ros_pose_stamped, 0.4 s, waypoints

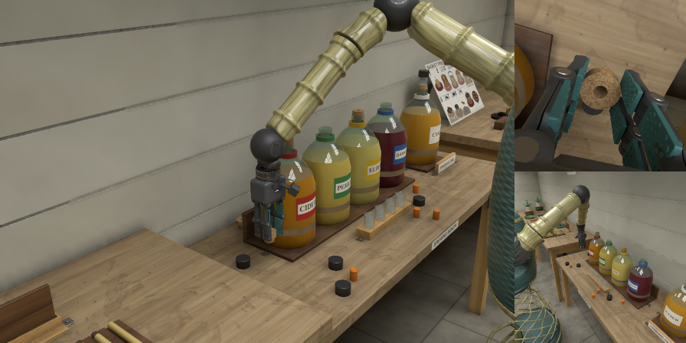R 702 129 138, 1 0 -100, 11 99 1, 34. Base. Camera 6 1119 770, 55 -75 -36, -81 -58 -3
pose: {position: {x: 0.7019, y: 0.1295, z: 0.1381}, orientation: {x: 0.054, y: 0.999, z: 0.003, w: 0.004}}
gripper: {position: 0.0341}
base: {forward: 0.0000, left: 0.0000, turn_left: 0.000}

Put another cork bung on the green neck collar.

pose: {position: {x: 0.6761, y: 0.0460, z: 0.2625}, orientation: {x: 0.054, y: 0.999, z: 0.001, w: 0.001}}
gripper: {position: 0.0255}
